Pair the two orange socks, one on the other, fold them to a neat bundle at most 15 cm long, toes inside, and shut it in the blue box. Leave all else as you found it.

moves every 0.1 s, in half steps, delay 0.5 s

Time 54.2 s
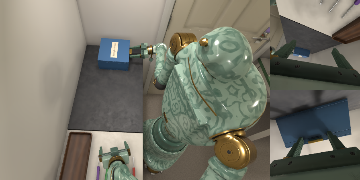C560 R517734461404530501498499400073e566718388 L495718293484574565403499477110e567690224

R530460484500498500500e499498496
R509486494e476498505
R500494500500500500505e473498507
R508478493500500500500e499500498
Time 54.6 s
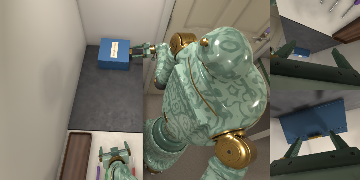C560 R520731460404529502498499400085e564718387 L495718293484574565403499477110e567691224

R516464487e520502492
R513476488
R503492497
hold
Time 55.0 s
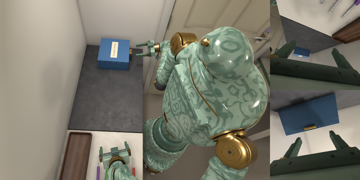C560 R524725458405530501498499400090e561717387 L495718293484574565403499477110e567691224

hold
hold
hold
hold
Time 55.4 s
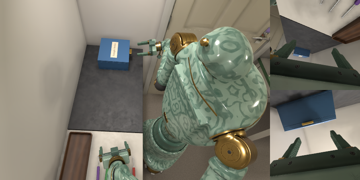C560 R527720456405530501498499400090e563717386 L495717293484574565403499477110e567690224

hold
hold
hold
hold
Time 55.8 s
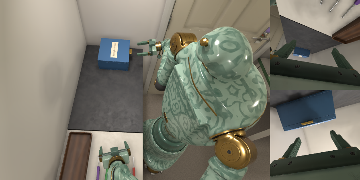C560 R526720456405530501498499400090e564717386 L495718293484574565403499477110e567690224

hold
hold
hold
hold
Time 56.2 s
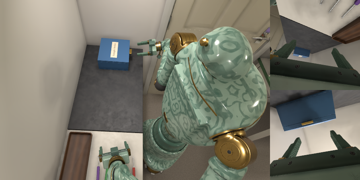C560 R526720456405530501498499400090e564717386 L495718293484574565403499477110e567690224

hold
hold
hold
hold
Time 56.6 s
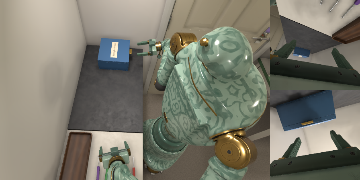C560 R526720456405530501498499400090e564717386 L495718293484574565403499477110e567690224

done
